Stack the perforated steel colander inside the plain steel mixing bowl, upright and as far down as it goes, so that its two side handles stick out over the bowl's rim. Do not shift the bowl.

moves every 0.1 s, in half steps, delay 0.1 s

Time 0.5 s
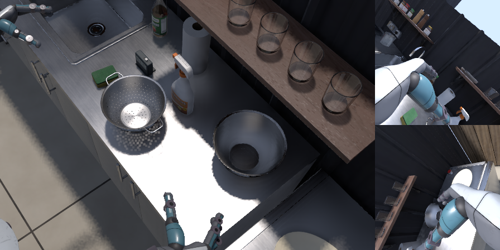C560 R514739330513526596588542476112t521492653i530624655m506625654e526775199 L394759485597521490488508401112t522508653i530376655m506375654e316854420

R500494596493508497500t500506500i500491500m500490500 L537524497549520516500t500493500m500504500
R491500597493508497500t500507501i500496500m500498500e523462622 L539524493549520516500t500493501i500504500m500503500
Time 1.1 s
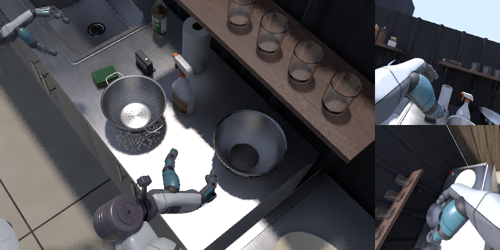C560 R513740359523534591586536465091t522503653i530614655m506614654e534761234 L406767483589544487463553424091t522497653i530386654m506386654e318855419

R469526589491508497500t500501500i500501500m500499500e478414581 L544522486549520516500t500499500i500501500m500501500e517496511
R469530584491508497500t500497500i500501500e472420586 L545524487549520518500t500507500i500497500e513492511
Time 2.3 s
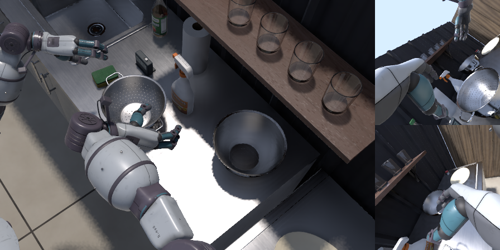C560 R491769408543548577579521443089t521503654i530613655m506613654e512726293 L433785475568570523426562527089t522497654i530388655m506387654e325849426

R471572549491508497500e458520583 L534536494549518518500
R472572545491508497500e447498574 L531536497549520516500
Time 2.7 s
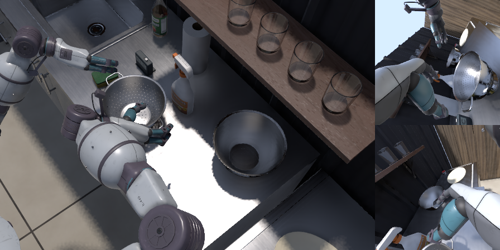C560 R485785419549551571576515436089t521503654i530613655m506613654e503728311 L440793475564566540426537556089t522497654i530388655m506387654e325846429

R488574526493508497500 L521540501547518517500
R495566519493506497500e474528546 L518536503539516515500
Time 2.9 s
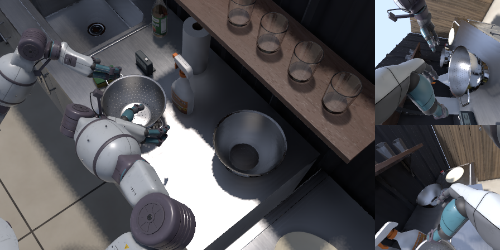C560 R483793422552553567574512434089t521503654i530613655m506613654e498730318 L442797475563562547429521567089t522497654i530388655m506387654e325845429

R497552514494506498500e481524533 L514530503530512511500
R497538507496504499500e500540523 L505520504522510508500
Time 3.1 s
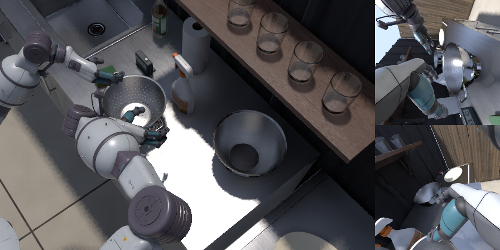C560 R484799424554554565572510432089t521503654i530613655m506613654e496734323 L444801476563558552432508573089t522497654i530388655m506387654e324844429

R499524502e510540512 L501512503513506505500
R502510501e507518503 L502504501506502502500
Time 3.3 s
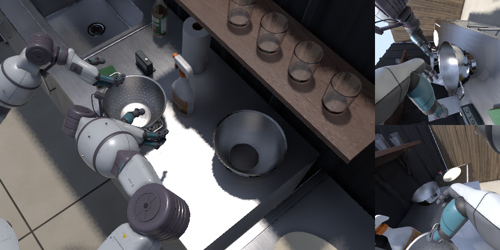C560 R483803424555554563571509430089t521503654i530613655m506613654e495738326 L444803476563555554434501575089t522497654i530388655m506387654e324843430

R502502501e502504501 L503502499
Re499502502
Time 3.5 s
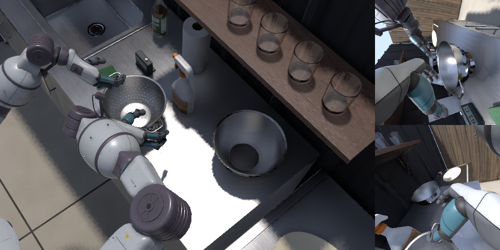C560 R483804425555554563571509431089t521503654i530613655m506613654e496740326 L445803476563555555435499576089t522497654i530388655m506387654e323843430

hold
hold
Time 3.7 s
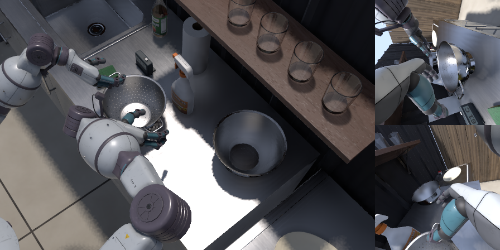C560 R483804425555554563571509431089t521503654i530613655m506613654e496740326 L445803476563555555435500576089t522497654i530388655m506387654e323843430

R496518505497500501500i500498500m500498500e505530510 L499520504i500501500m500502500
R491538512t500504500i500495500m500494500e513564518 L495542507t500497500i500504500m500506500
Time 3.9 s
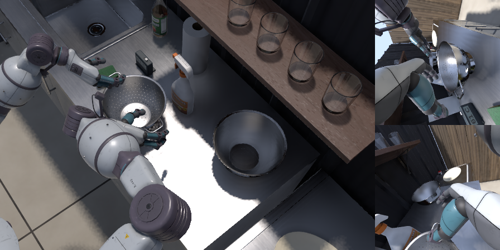C560 R483804425555554563571509431089t521503654i530613655m506613654e496740327 L445803476563555555435500576089t522497654i530388655m506387654e323843430

R493554519t500507500i500492500m500491500e518590520 L498558512500498500500t500493500i500508500m500509500
R499558521t500510500i500490500m500490500e516598519 L503558516t500490500i500510500m500510500
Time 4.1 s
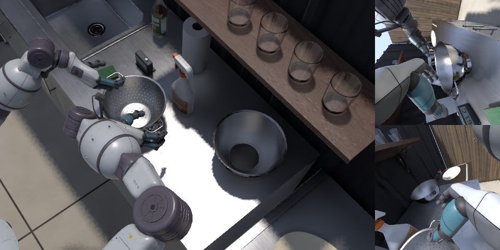C560 R482809426555555563571508430084t521505654i530609655m506609654e498747328 L444809477563555555434500575085t522496654i530390655m506391654e322845428

R504556518t500510500i500489500m500490500e517590511 L510554514t500491500i500511500m500511500
R508550514t500509500i500489500m500489500e513576505 L513548511t500491500i500511500m500511500
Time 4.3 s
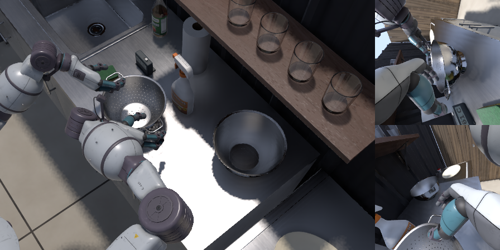C560 R482815428555556562571508430071t521511654i530603655m506602655e499757330 L445815479563555555434500575071t522489654i530397655m506397654e321849426

R508538512503498499500t500509500i500489500m500489500e510556502 L511536511t500491500i500511500m500511500
R509532510t500509500i500489500m500489500e503534503 L510530508t500491500i500511500m500511500
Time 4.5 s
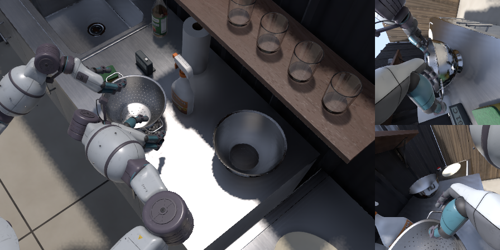C560 R483819430555555563571509430058t522517654i530596655m506595655e501765331 L446820480563555555434500575059t522484654i530404655m506405655e322851424

R505522508t500509500i500489500m500489500e502516501 L506522507t500491500i500511500m500511500
R504512506500500500500t500510500i500494500m500495500e499510502 L504514506t500490500i500511500m500511500
